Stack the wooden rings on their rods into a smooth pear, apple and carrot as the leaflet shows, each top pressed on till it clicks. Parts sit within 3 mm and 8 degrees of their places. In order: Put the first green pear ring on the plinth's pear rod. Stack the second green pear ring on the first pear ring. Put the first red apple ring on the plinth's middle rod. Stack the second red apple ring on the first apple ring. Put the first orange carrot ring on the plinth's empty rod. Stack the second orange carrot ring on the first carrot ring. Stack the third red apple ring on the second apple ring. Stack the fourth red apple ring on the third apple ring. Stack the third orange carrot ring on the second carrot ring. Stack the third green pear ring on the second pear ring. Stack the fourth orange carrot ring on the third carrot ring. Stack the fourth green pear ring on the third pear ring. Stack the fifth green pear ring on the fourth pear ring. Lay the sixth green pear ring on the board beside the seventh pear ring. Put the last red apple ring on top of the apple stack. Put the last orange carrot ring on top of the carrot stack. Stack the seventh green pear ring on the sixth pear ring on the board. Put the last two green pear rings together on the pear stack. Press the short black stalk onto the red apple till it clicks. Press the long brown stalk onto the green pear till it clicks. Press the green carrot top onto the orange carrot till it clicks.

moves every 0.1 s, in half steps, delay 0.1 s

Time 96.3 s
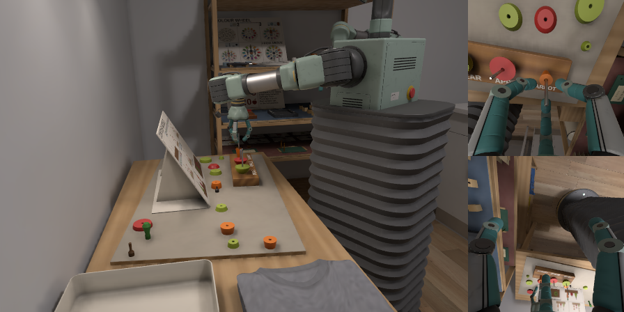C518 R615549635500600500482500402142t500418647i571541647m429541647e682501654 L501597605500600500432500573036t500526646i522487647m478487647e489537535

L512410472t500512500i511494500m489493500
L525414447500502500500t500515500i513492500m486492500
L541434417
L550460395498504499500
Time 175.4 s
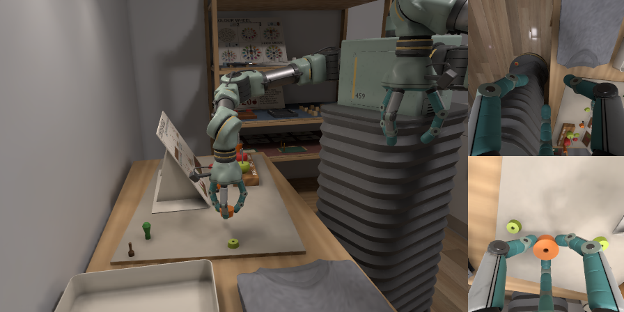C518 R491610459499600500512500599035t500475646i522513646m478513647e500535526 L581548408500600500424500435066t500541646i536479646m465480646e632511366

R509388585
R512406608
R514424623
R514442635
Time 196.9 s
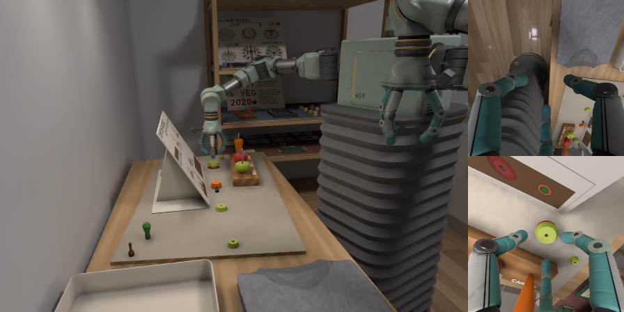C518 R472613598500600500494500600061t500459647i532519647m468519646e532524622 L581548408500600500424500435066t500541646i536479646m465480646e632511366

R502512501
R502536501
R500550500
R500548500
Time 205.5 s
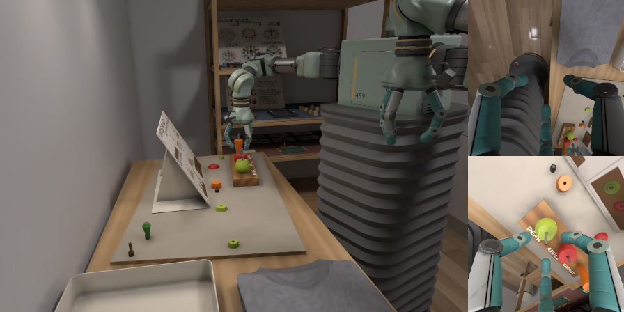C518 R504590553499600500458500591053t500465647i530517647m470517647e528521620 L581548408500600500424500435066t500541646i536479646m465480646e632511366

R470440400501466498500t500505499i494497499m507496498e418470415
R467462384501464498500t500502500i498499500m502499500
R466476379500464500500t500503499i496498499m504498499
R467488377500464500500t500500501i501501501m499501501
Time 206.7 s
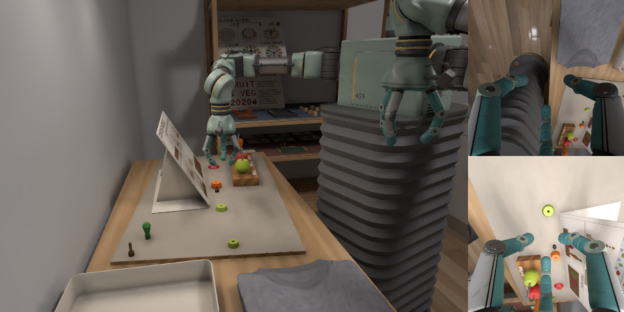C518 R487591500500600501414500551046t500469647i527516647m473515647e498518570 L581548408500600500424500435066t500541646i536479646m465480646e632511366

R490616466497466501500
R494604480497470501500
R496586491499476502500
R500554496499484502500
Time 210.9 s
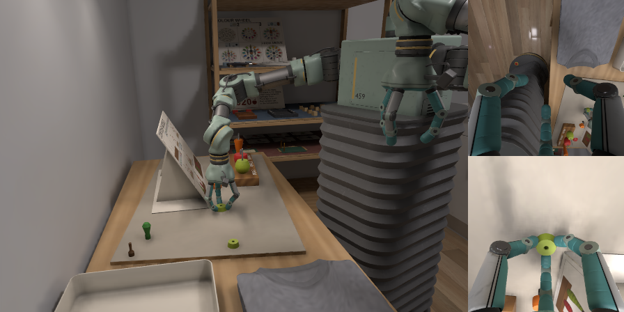C518 R485626494500600500404500529029t500478646i520512646m481511646e498539558 L581548408500600500424500435066t500541646i536479646m465480646e632511366

R502480501
R502470501t500520491i476486486
R502458501
R502444501
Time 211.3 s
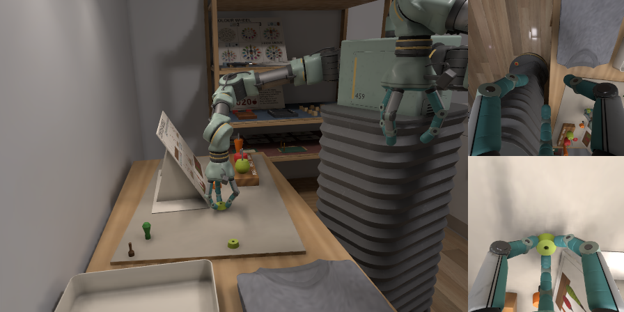C518 R485624494500600500404500529029t500478646i520512646m481511646e498537558 L581548408500600500424500435066t500541646i536479646m465480646e632511366

R502430504
R505412515t500519491i477486486m523487486
R508396529m523487487
R517392550t500518492i478486487m522487487
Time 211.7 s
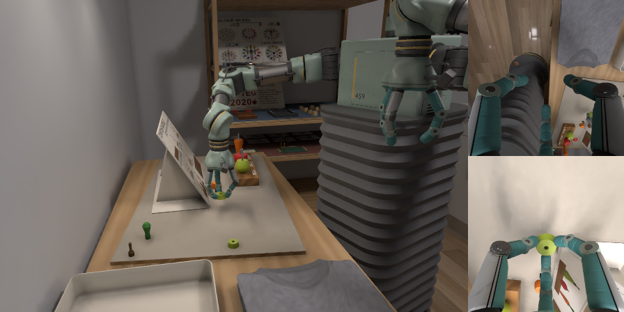C518 R485614494499600500404500529029t500478646i520512646m481511646e497531560 L581548408500600500424500435066t500541646i536479646m465480646e632511366

R523400570
R527418591501500498500
R530434605
R532448613
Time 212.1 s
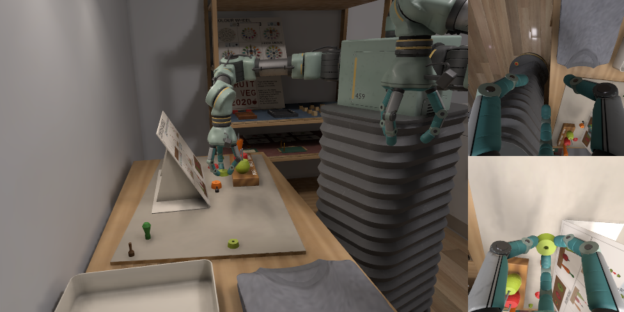C518 R488597504499600499404499529029t500478646i520512646m481511646e498521572 L581548408500600500424500435066t500541646i536479646m465480646e632511366

R534458617t500518492m522488488
R535468620
R537474621
R536480622t500517492i479487488m521488488
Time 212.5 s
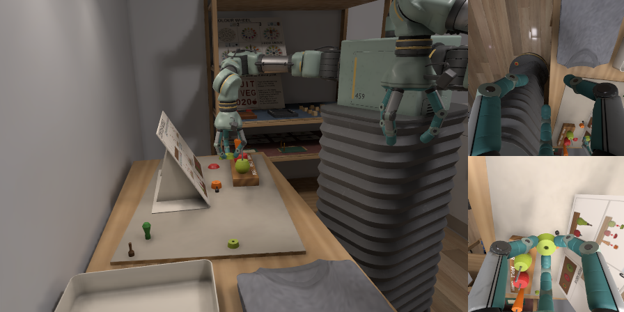C518 R493590523500600500404500528029t500478646i520512646m481511646e506517591 L581548408500600500424500435066t500541646i536479646m465480646e632511366

R536484622
R537488623
R535490620
R533494604
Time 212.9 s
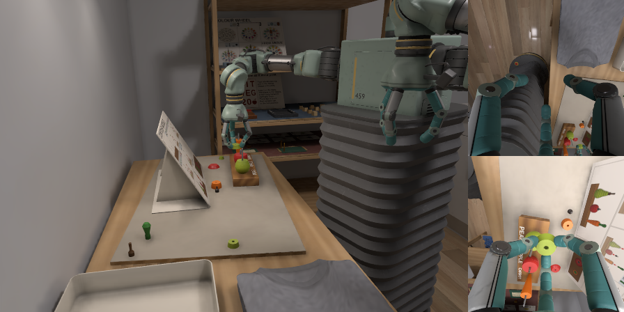C518 R499587543500600500404500528029t500478646i520512646m481511646e519517610 L581548408500600500424500435066t500541646i536479646m465480646e632511366

R526496584
R517496553
hold
hold
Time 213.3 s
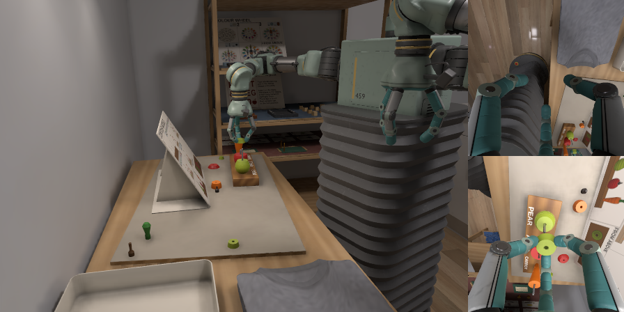C518 R503587559500600499404500529029t500478646i520512646m481511646e532520623 L581548408500600500424500435066t500541646i536479646m465480646e632511366

hold
R503498499
hold
hold
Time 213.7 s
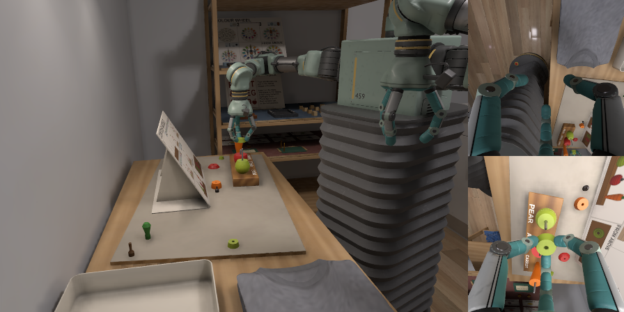C518 R503587559500600500404500529029t500478646i520512646m481511646e532520623 L581548408500600500424500435066t500541646i536479646m465480646e632511366

hold
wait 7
R508512484
R513526468
R511530470
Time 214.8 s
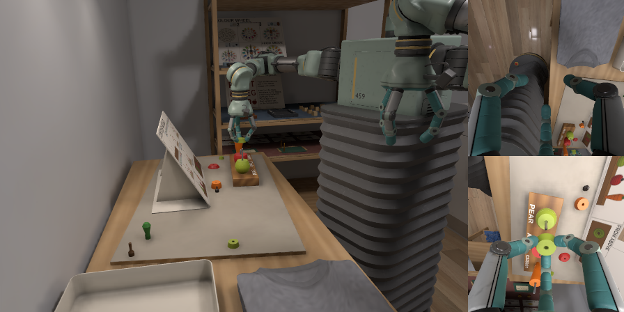C518 R503587559500600500404500529029t500478646i520512646m481511646e532520623 L581548408500600500424500435066t500541646i536479646m465480646e632511366

R507522481
R504516493
R501514498
R502516501
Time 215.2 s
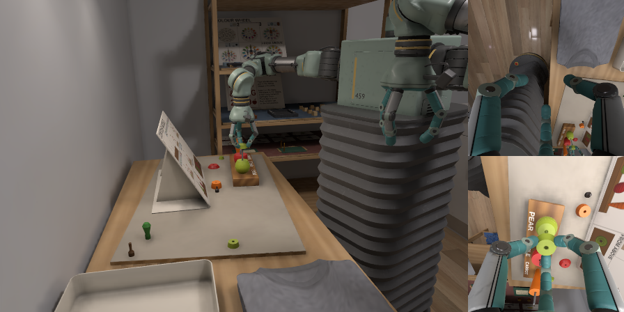C518 R504592555500600500404500529029t500478646i520512646m481511646e528520620 L581548408500600500424500435066t500541646i536479646m465480646e632511366

R502520501
R503528499
R503538499
R503546499
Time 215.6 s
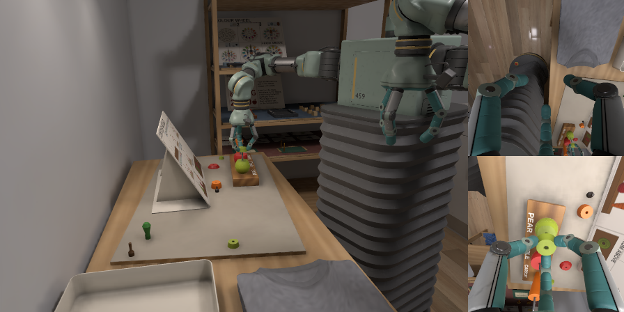C518 R504595555500600500404500529029t500478646i520512646m481511646e528521619 L581548408500600500424500435066t500541646i536479646m465480646e632511366

R503546499
R502536501
R503522502t500513494i483489491m517491491
Rt500505499i494496498m506497498
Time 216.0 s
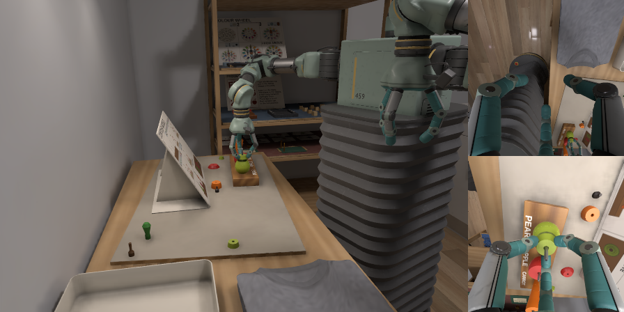C518 R504603555500600500404500529029t500478646i520512646m481511646e526522618 L581548408500600500424500435066t500541646i536479646m465480646e632511366

R503502499t500499500i501500500m499500500
Rt500498500i502501500m498501500
Rt500497500i502502500m497502500
Rt500496500i503502500m497502500
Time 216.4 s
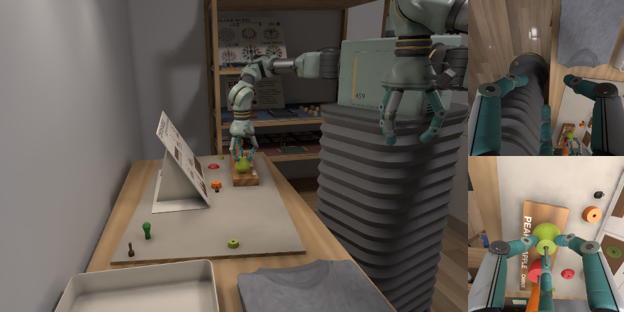C518 R504604555500600500404500529033t500475647i522513646m479512646e526523618 L581548408500600500424500435066t500541646i536479646m465480646e632511366

Rt500493500i506504500m493504500
Ri505503500
Ri504502500
hold
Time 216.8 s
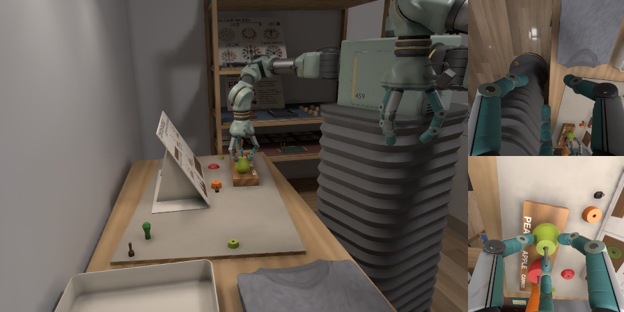C518 R504605555500600500404500529046t500468647i527516646m473516646e526523618 L581548408500600500424500435066t500541646i536479646m465480646e632511366

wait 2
R502490501
R502476501
R503442499
R503412495t500504500i497498500m503499500
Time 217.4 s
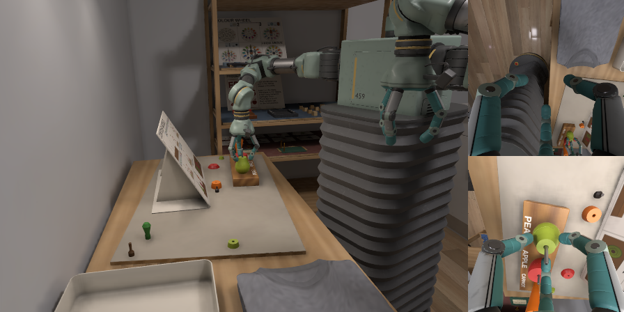C518 R504603555500600500404500529049t500468647i528516646m472516646e526522618 L581548408500600500424500435066t500541646i536479646m465480646e632511366

R499396467t500505500i496497500m503498500
R498402433t500504500e454466453
R494422398t500501500i499499500m500499500
R491444375t500506498i493496497m507496498
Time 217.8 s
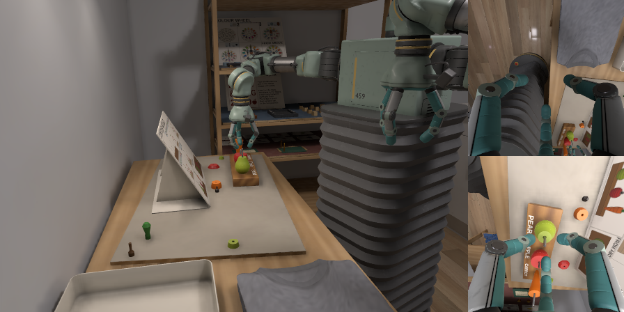C518 R504589551500600500404500529041t500472647i525514646m474515646e525519617 L581547408500600500424500435066t500541646i536479646m465480646e632511366

R490464363t500501500i499500500m502499501
R493476358t500504499i495497499m504498499
R493484358t500497501i503502501m499501501
R493486358i502501501
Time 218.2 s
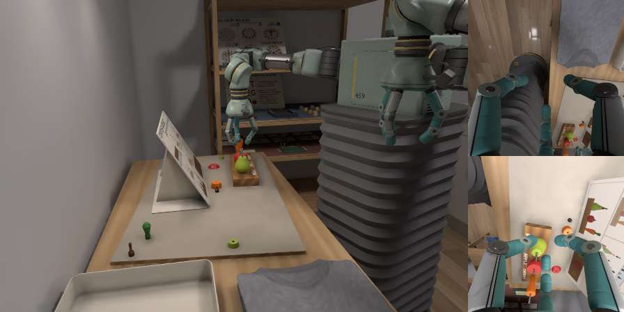C518 R502582529500600500404500529035t500475646i522512646m477513646e510514598 L581548408500600500424500435066t500541646i536479646m465480646e632511366

R493490358
R493494358
R491496357
R491500357
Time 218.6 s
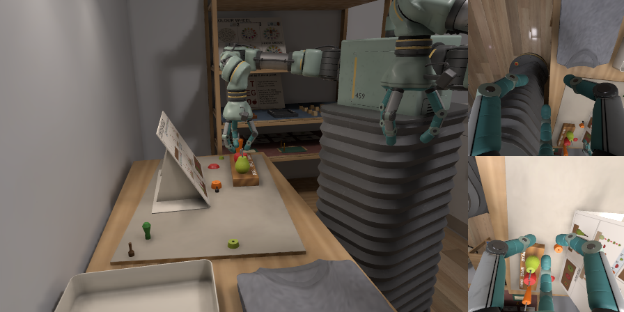C518 R500580506500600501404500529038t500473646i523513646m477513646e500512575 L581548408500600500424500435066t500541646i536479646m465480646e632511366

R493504358
R493510358
R492516359
R492526362
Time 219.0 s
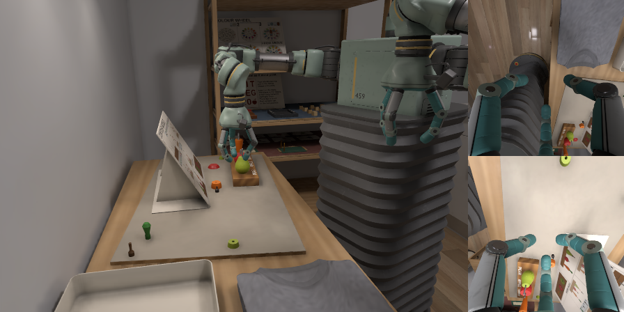C518 R498581482501600501404500529038t500473646i523513647m477513646e496513551 L581548408500600500424500435066t500541646i536479646m465480646e632511366

R492538367
R492550371
R492568383
R492586394
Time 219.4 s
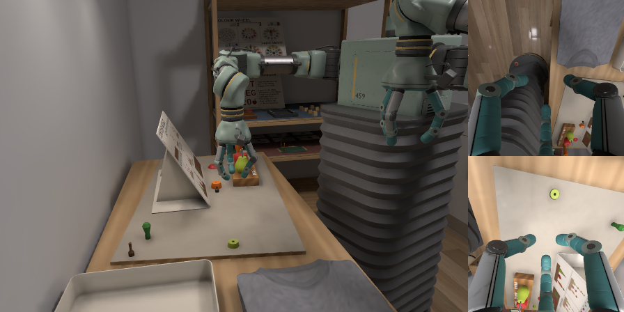C518 R497587459501600501404500529038t500473646i523513647m477513646e498517528 L581548408500600500424500435066t500541646i536479646m465480646e632511366

R494604417
R494616436
R497608463
R497590482
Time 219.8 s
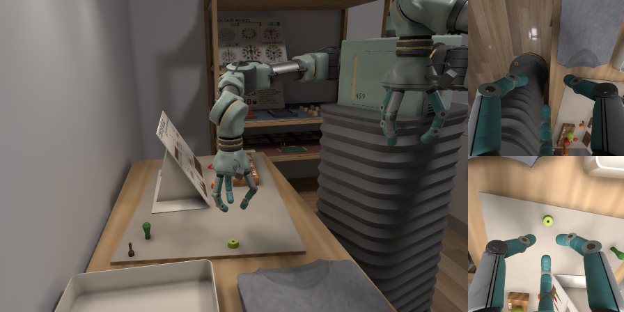C518 R495603442501600501404501529038t500473646i523513647m477513646e505528511 L581548408500600500424500435066t500541646i536479646m465480646e632511366

R499556495
R500528500
hold
hold
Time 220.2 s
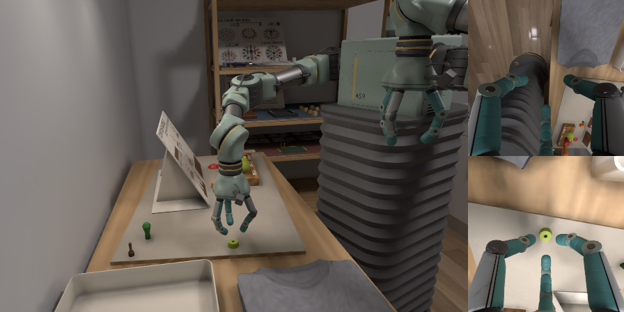C518 R495615439500600500404500529038t500473646i523513647m477513646e508536506 L581548408500600500424500435066t500541646i536479646m465480646e632511366

hold
hold
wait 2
R500496507
hold
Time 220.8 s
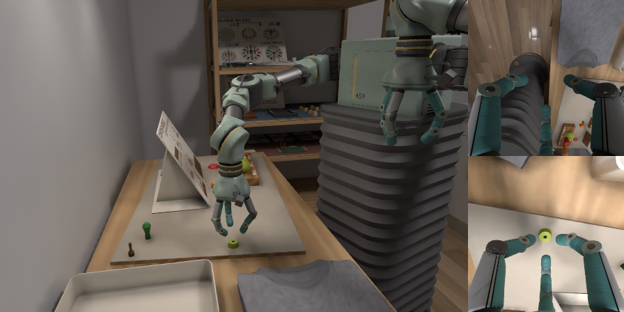C518 R495615439500600500404500528038t500473646i523513647m477513646e508536506 L581548408500600500424500435066t500541646i536479646m465480646e632511366

hold
hold
hold
R500522507
R501546510
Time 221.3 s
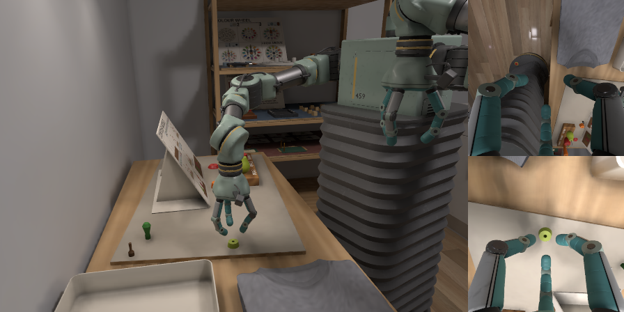C518 R495615440500600500404500529038t500473646i523513647m477513646e508536507 L581548408500600500424500435066t500541646i536479646m465480646e632511366

R501558510
R503552507
R502536504
R502522504
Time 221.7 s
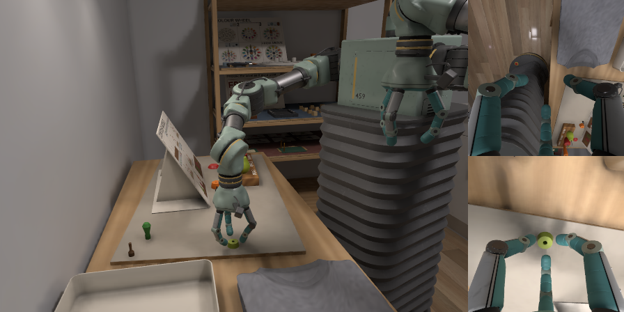C518 R495624441500600500404500529038t500473646i523513647m477513646e510541506 L581548408500600500424500435066t500541646i536479646m465480646e632511366

hold
hold
hold
Rt500504500i497498500m503498500
Rt500505500i496498500
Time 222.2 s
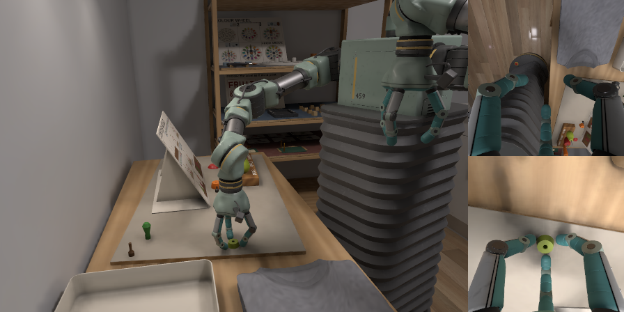C518 R495626441500600500404500529038t500473646i523513647m477513646e510543506 L581548408500600500424500435066t500541646i536479646m465480646e632511366

Ri496498500m504498500
Rt500505500i496498500m504498500
Rt500505500i496498500m504498500
Ri496498500m504498500
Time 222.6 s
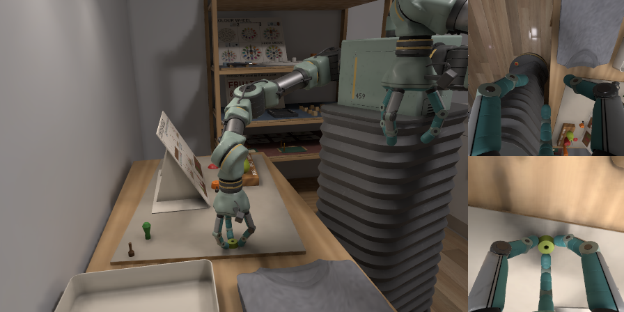C518 R495626441500600500404500529029t500478646i520511647m480511646e510543506 L581548408500600500424500435066t500541646i536479646m465480646e632511366

R502498504t500510495i486492493m513492493
Rt500520489i474485483m525485484
Rt500523487i471483479m528484480
Rt500520489i474485482m525486483
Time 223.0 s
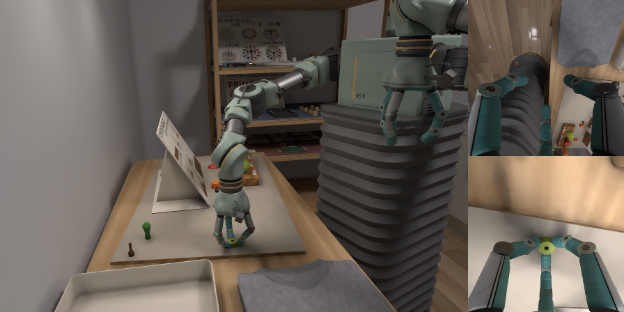C518 R495626441500600500404500529022t500482646i517510646m483510646e510543506 L581548408500600500424500435066t500541646i536479646m465480646e632511366

Ri475485483
hold
Ri474485482m525485483
hold
hold
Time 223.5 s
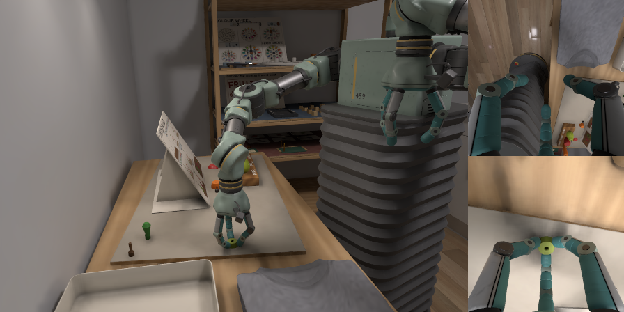C518 R495626441500600500404500529022t500482645i517510646m484510645e510543506 L581548408500600500424500435066t500541646i536479646m465480646e632511366

R501494503
R501490503
R501484503
R502480504
R502470504
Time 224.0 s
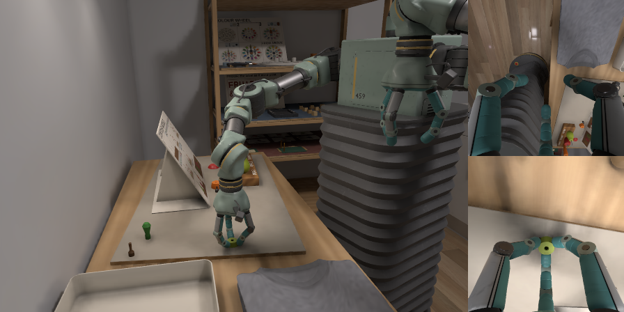C518 R495626441500600500404500528022t500482645i517510646m484509645e510542506 L581548408500600500424500435066t500541646i536479646m465480646e632511366

R502458504
R501442503
R501436510500502500500
R492448549500508500500
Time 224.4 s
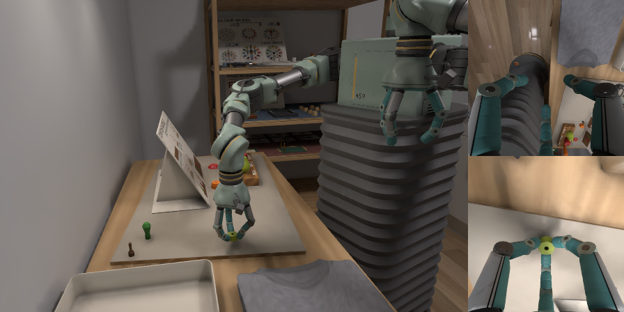C518 R495620441500600500404500528022t500482645i517510646m484509645e509539507 L581548408500600500424500435066t500541646i536479646m465480646e632511366

R483470593500518500500
R477488626500524500500e452496625
R475496642500526500500
R476498644498528499500
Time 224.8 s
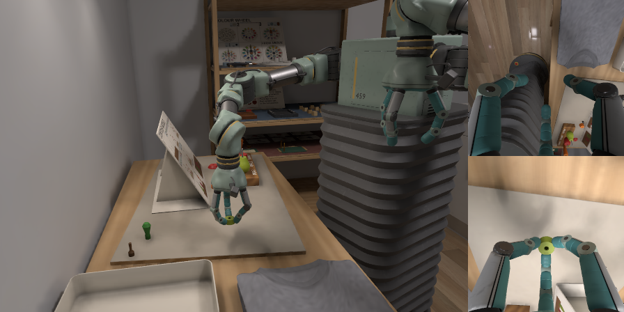C518 R493614452499600500407499536022t500482645i517510646m484509645e502534519 L581548408500600500424500435066t500541646i536479646m465480646e632511366

R477498643501528498500
R477498643501528498500
R477498643501526498500
R476498644500526500500
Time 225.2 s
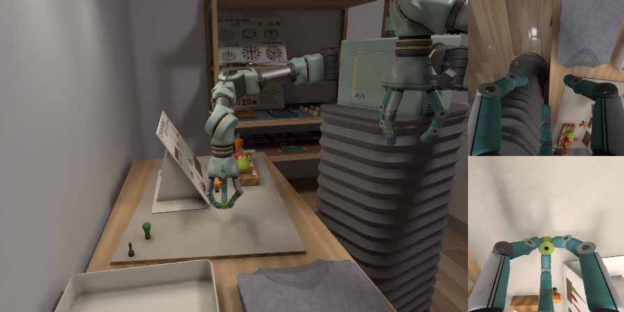C518 R488614475500600500413500550022t500482645i517510646m484509645e497534542 L581548408500600500424500435066t500541646i536479646m465480646e632511366

R476498644500526500500
R477498643500528500500
R477498643501528498500
R475498642501528498500
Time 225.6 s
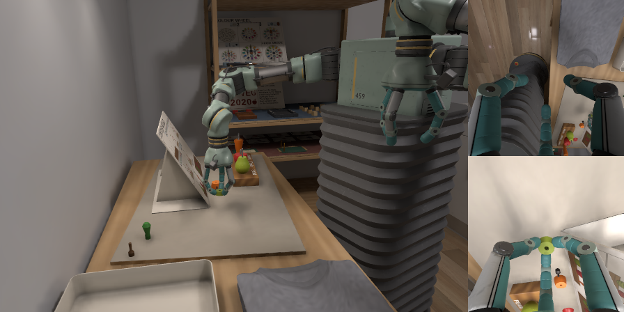C518 R484614499500600500422500563022t500482645i517510646m484509645e498532565 L581548408500600500424500435066t500541646i536479646m465480646e632511365

R475498642500528500500
R475498642500528500500
R475498642500526500500
R475496642500526500500
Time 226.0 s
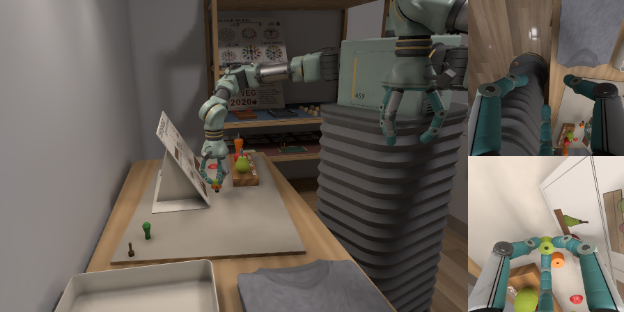C518 R480614522500600499433500574022t500482645i517510646m484509645e503531585 L581548408500600500424500435066t500541646i536479646m465480646e632511366

R475496642502526501500
R477498643502528501500
R478498641502528501500
R477498643500528500500
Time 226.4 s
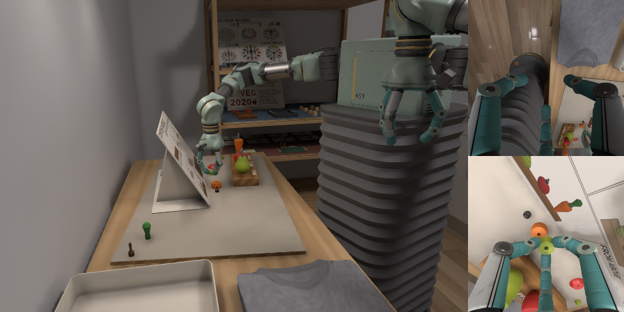C518 R475614545500600500445500584022t500482645i517510646m484509645e512529601 L581548408500600500424500435066t500541646i536479646m465480646e632511366

R476498640500528500500
R475498642500528500500
R476496640500526500500
R475496642502526501500
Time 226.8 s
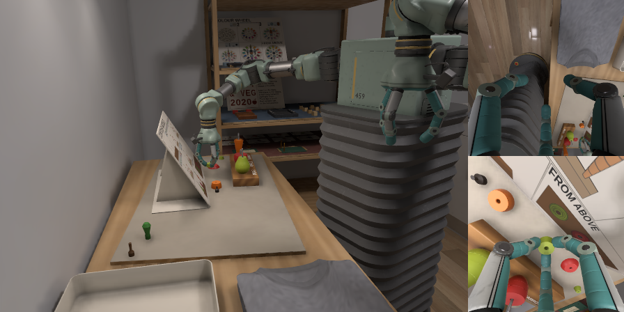C518 R471614569500600500459500591022t500482645i517510646m484509645e520527612 L581548408500600500424500435066t500541646i536479646m465480646e632511366

R476496640502526501500
R478498641502528501500
R478498641500528500500
R478500641500528500500
